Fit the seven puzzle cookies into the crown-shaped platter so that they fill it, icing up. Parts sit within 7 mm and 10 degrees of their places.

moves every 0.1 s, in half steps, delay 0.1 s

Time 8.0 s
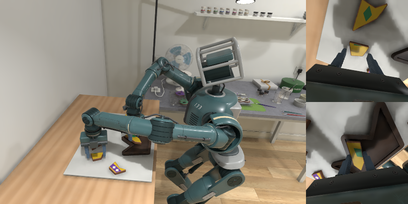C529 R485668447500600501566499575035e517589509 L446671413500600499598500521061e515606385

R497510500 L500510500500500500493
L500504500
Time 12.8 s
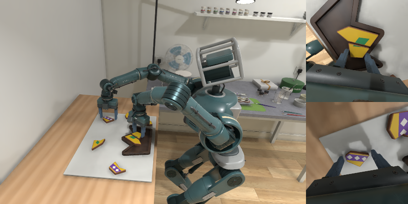C529 R443671495501600501599499487082e507607532 L491670455500600499422500563049e526579400

hold
R500500500500500500493
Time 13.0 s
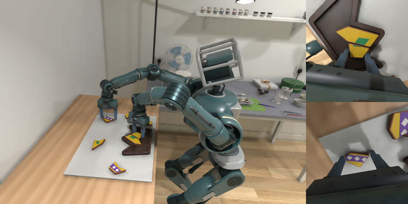C529 R443671495501600501599499487075e507607532 L491670455500600500422500563049e526579400

hold
R500500500500500500494
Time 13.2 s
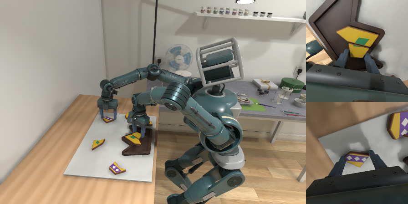C529 R443671495501600501599499487070e507607532 L491670455500600500422500563049e526579400

hold
hold
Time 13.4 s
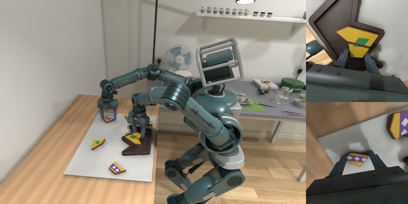C529 R443671495501600501599500487069e507607532 L491670455500600500422500563049e526579400

R500500500500500500507
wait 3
L500502500500498500500
hold
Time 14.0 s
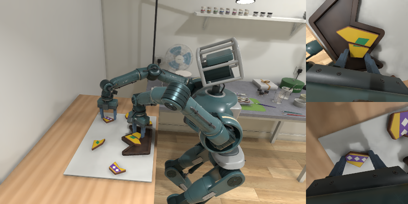C529 R443671495501600501599500487069e507607532 L491670455500600500422500563049e526579400

hold
L500502500500500500510
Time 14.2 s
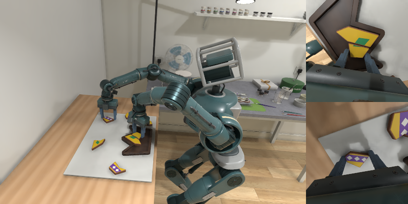C529 R443671495501600501599500487069e507607532 L491670455500600500422500562049e526579400

L500502500500500500508
hold
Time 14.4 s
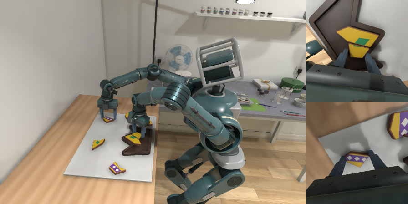C529 R443671495501600501599499487069e507607532 L491670455500600499422500562057e526579400

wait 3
R500494500 L500496500
R500482500 L500488500
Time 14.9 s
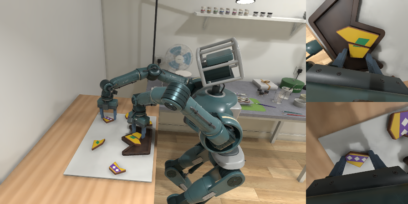C529 R443671495501600501599499487069e507607532 L491670455500600499422500562057e526579400

R508470494500504500500 L496480493500508500500
R520466484500510500500 L491476476500520500500
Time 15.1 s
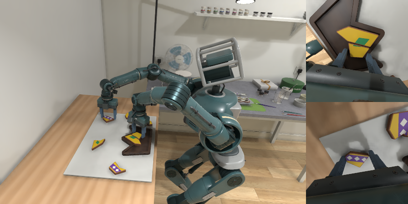C529 R444669495501600501599499486069e508605532 L491668455500600499422500563057e527578399

R543470467500522500500 L481478451500540500493
R569478446500536500500 L468482423500566500500e499534416
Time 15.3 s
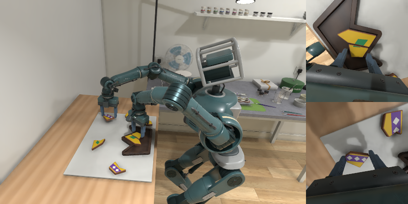C529 R447665493501600501598500481069e509601533 L490666452500600499430500571057e528579393

R586486432500546500500 L459490399502584499496e498556396
R594494426500552500500 L453496386500592500500
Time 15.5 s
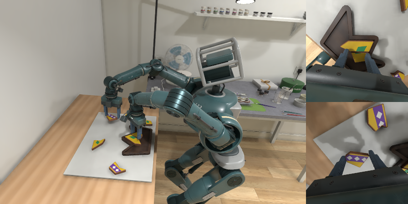C529 R455663486500600501594501466069e512595533 L486664442500600500452500588049e527585382

R599498425499554498500e530448473 L454500383500596500500
R601500425499554498500 L455500385500598500500
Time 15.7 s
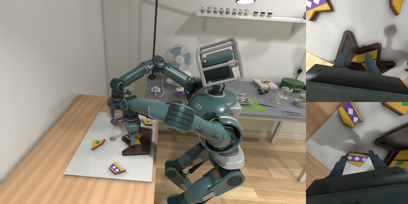C529 R466663478500600502585501448069e515589531 L481664429500600500486500599049e529591372

R600500423500554500500 L455502387500598500500
R597502423500554500500 L457506393498592501500
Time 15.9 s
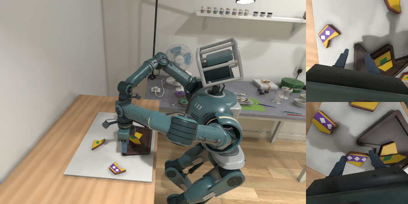C529 R477663469500600502573501431069e519584526 L476664416500600500523500597049e531597365

R597504426499554498500 L466508414498574501500e512526470
R594506428499552498500 L476508442500552500500e507514484
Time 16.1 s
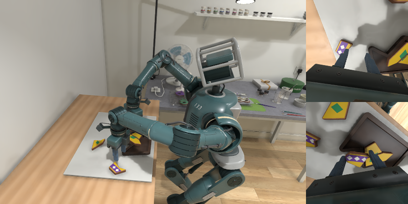C529 R488663461500600502557502418069e523580520 L471665404500600500554500584049e532600362

R576506441500542500500 L488506469500530500500
R551508461500528500500 L496504488
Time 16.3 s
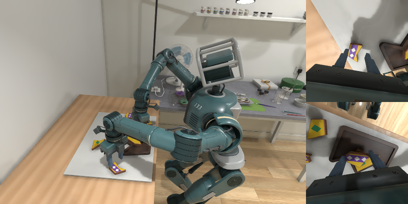C529 R498664453500600502541502409069e527577513 L469665399501600500567500574049e533601361

R528506480499516498500 L497500500498502501500
R509502492
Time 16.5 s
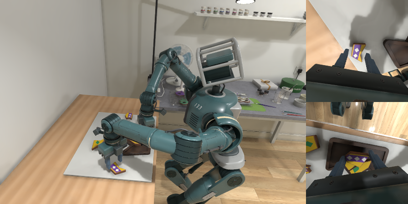C529 R503665450500600502532502405069e528576511 L469666398501600500569500573049e533601361

hold
hold
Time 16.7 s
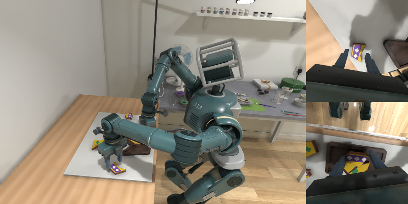C529 R503665449500600502531502405069e528576511 L469666398500600499569500573049e533601361

hold
R500506500 L501512502
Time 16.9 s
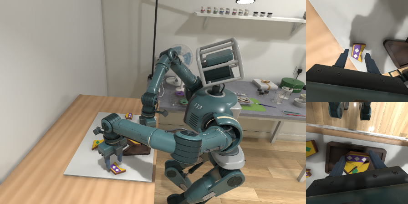C529 R503665449500600502531501405069e528576511 L469666398500600499569500573049e533601361

R500512500 L501522502
R500518500 L503526500
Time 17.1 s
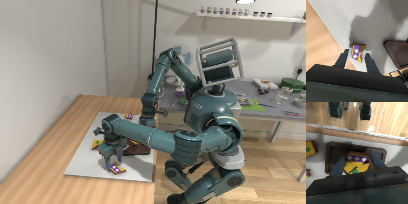C529 R503666449500600502531502405069e527577510 L469668399500600499569500573049e532602361

R500520500 L502524499
R500516500 L500518500
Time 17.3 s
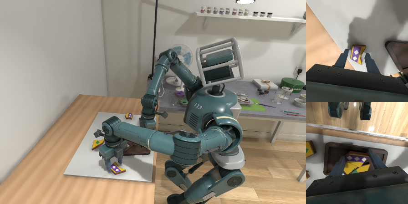C529 R503668449500600502531501405069e527577510 L469671399500600499569500573049e532603360

R500510500 L500510500500500500493
R500506500 L500504500
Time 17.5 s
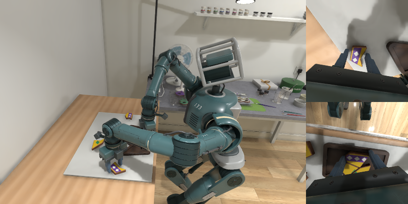C529 R503669449500600502531501405069e526578509 L469672399500600499569500573044e532604360

L500502500500500500493
hold
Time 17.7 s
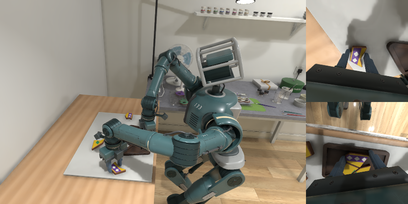C529 R503669449500600501531501405069e526578509 L469672399500600499569500573038e532604360

L500500500500500500494
hold
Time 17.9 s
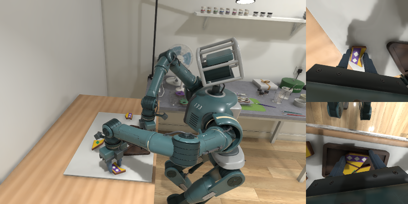C529 R503669449500600501531501405069e526578509 L469672399500600499569500573037e532604360

hold
R500502500500500500510 L500488500
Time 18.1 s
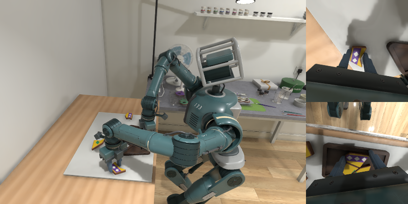C529 R503669449500600501531501405069e526578509 L469672399500600499569501573036e532604360

R500502500500500500508 L500476500
L504468505500490500506
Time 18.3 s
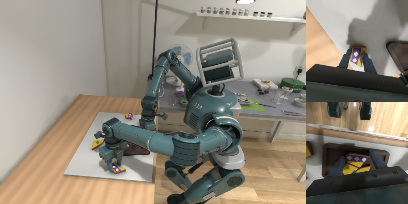C529 R503670449500600501531501405077e526578509 L469670399500600499569501573036e532603360

L510468512500478500500
R500492500 L521474522500460500500
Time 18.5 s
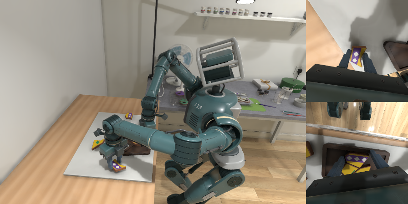C529 R503670449500600501531501405077e526578509 L470666400500600499562501578036e533601360

R500484503500498500500 L530482530500438500500e511476504
R491478518500490500500 L539490541502420499500e511470507
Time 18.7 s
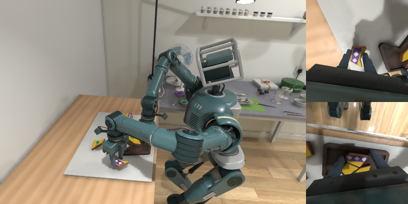C529 R503668449500600501532501405077e527577510 L473664403500600499543501590036e534599361

R481476536500478500493 L545496549502406499500e510470510
R463480566500460500500 L547498552500400500500e510468512
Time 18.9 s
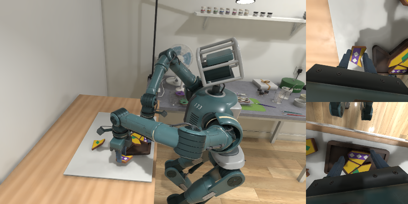C529 R501665453500600501539501408077e526577514 L478663409500600500509500600036e535595362

R449486593500444500500 L549498550500400500500e510466518
R442492606500436500493 L549500550499398498500
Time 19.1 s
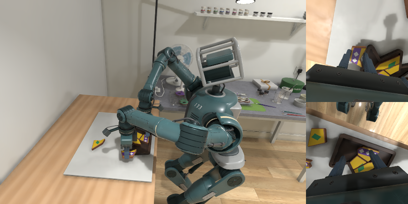C529 R495663463500600501558501418070e524578525 L484663414500600500471500596036e537591364

R442496609500432500500e486524599 L549502550499398498500
R441498611500432500495e492528594 L546502550500398500500
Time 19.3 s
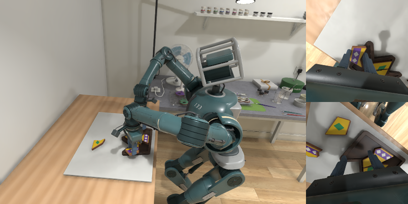C529 R489663476500600501577500436063e522580536 L489663420500600499437501577036e537587367

R441502611500432500500e495534589 L548502549502400499500
R442506606500432500500 L543504543502412499500e500486518
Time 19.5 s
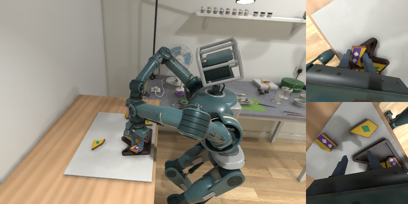C529 R482663488501600500591500458058e521584547 L494664426500600500412500548036e538582370

R446506598501438502500 L533506535500428500500e490510503
R458506575503454500500 L522508524500450500500e490510500
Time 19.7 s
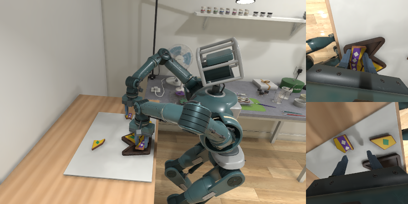C529 R476664499501600500598500481058e522589555 L498664430500600500402500522036e537583371

R475508549502470499500 L513506513500470500500
R488504523500484500500 L507504505500486500500
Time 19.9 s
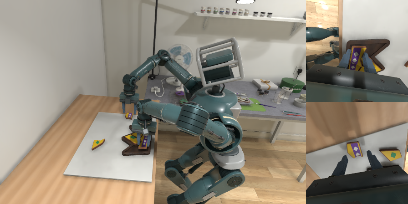C529 R473665505501600501600499493058e522591558 L500665431500600499400500510036e537583372

hold
L500500500
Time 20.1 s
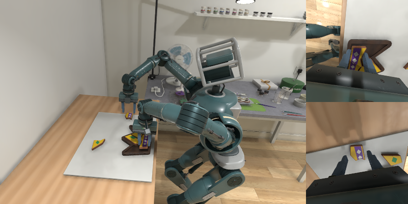C529 R473665506501600501600499495058e522592559 L500665431500600499400500508036e537583372

hold
hold
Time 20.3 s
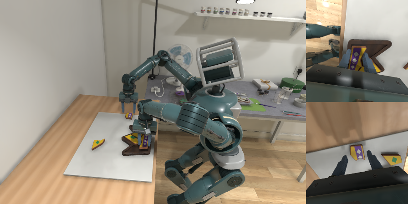C529 R473665506501600501600499495058e522591559 L500665432500600500400500508036e537583372

hold
R500512500 L500506500500498500500
R500524500 L500512500
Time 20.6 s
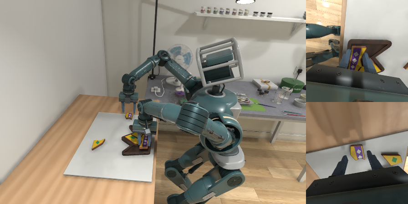C529 R473666506501600501600499495058e521592559 L500666432500600500400500507036e536583372

R500528500 L500518500
R499522498e493516504 L500520500
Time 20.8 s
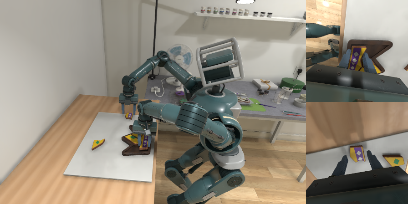C529 R473669506501600501600499495058e521593559 L500668432500600500400500507036e536584372

R500516500e494518508 L500516500
R500510500501500502493e495516509 L498510501
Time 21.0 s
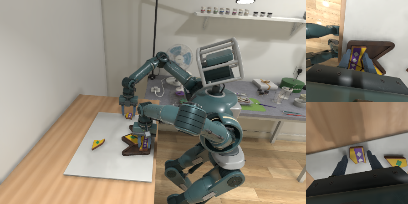C529 R473671506501600501600499495058e520595559 L500670432500600500400500507036e535584372

Re497508505 L500504500
R500502500500500500493
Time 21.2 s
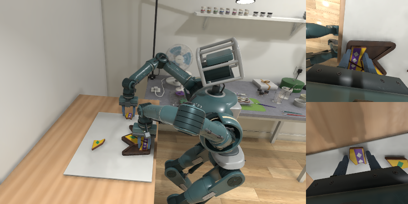C529 R473671506500600501600500495051e519596560 L500670432500600500400500507036e535584373

hold
R500500500500500500494
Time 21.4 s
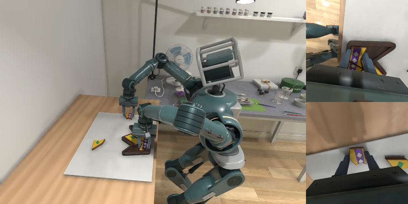C529 R473671506500600501600500495047e519596560 L500670432500600500400500507036e535584373

hold
hold
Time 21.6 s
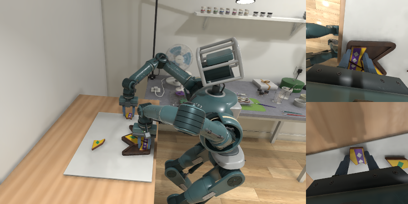C529 R473671506500600501600500495046e519596560 L500670432500600500400500507036e535584372

R500500500500500500506 L500502500500500500510
L500502500500500500508
hold
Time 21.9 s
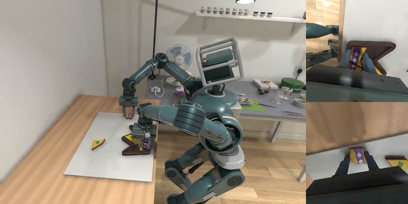C529 R473671506500600501600500495046e519596560 L500670432500600500400500507044e535584372

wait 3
R500498500 L500498500
R500488500 L500492500
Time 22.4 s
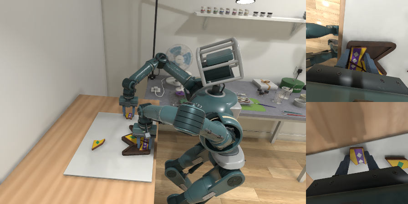C529 R473671506500600501600500495046e519596560 L500670432500600500400500507044e535584373

R500476497 L497484500
R510468484 L483478501500502500500
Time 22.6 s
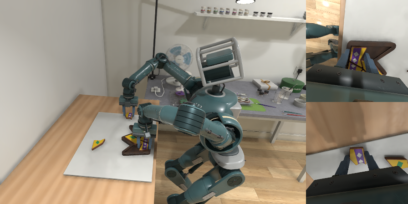C529 R473670506500600501600500495046e520595560 L500669432500600500400500507044e535584372

R523466465 L463476502500504500507
R543472439 L431480504500508500500
